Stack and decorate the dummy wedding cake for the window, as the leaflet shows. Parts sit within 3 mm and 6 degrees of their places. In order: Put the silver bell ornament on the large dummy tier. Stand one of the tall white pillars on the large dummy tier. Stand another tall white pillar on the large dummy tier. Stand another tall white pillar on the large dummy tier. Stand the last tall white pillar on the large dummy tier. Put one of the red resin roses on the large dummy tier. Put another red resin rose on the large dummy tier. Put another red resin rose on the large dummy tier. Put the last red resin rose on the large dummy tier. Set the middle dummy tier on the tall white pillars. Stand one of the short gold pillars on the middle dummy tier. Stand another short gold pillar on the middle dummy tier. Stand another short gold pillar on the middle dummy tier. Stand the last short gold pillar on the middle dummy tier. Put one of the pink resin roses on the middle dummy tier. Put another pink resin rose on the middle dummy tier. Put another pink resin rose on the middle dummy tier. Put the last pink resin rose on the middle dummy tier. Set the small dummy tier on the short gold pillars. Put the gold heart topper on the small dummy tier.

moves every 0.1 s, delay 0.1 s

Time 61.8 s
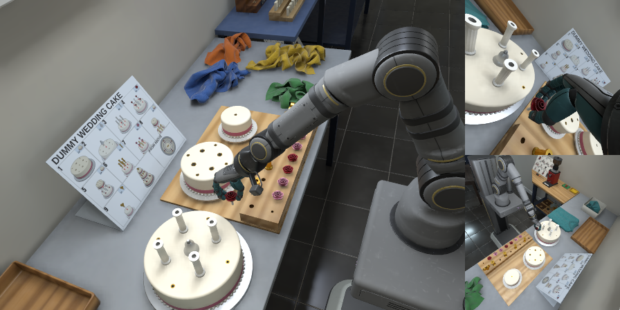C545 R473680391500600500404500528024t513517604i520554605m505555605e556582367

R441463478501492500500
R441464479501492500500
R441471478501492500500
R440481478500492501500
R442500479500492501500t501510499m500494498
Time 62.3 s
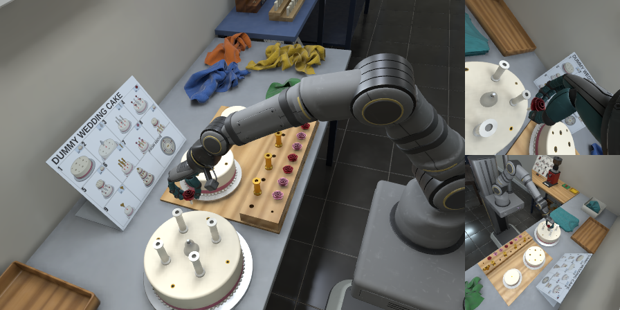C545 R449667383500600501402500518024t513517604i520554605m505555605e545589361

R447522481500493501500t501512498i499496499m500493497
R455539485500494501500t501513497i499495499m500492497
R463547488499496501500t501514497
R472546491499497501500
R481540494499498501500
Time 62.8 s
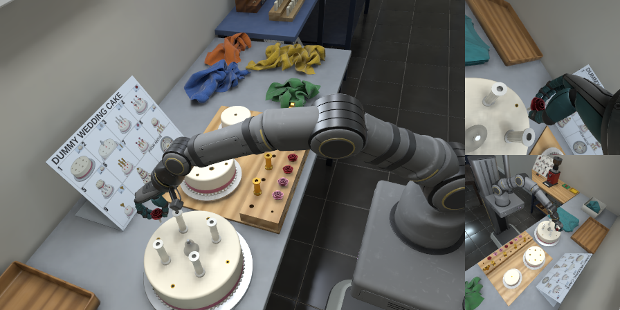C545 R431680377501600501400500510024t513518604i520554605m506555605e530607362

R489531497500498501500
R494523499
R498516500
R500511501
R500506501
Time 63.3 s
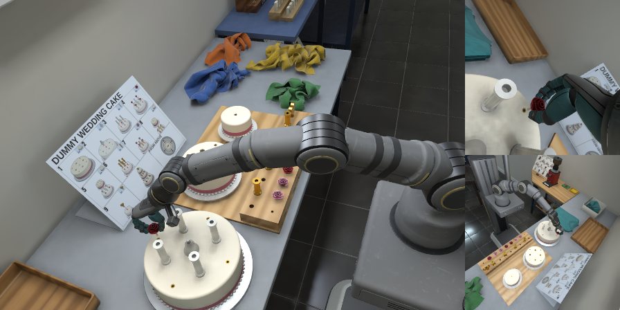C545 R428690376500600501400500508024t513518604i520554605m506555605e526614363

R500504501
hold
hold
hold
R500502500501500501500
R500504500502500502500
